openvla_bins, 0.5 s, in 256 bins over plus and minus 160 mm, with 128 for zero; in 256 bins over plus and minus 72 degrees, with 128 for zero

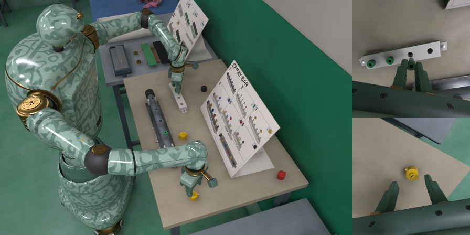R 66 258 1063, 3 69 72, -57 60 -56, 52. L 11 -143 1443, 3 69 72, -14 72 -68, 16. Base. Camera 1023, -3 -69 -72

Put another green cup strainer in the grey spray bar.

128 128 128 128 128 128 121 100 154 54 128 128 128 26 128 128 128
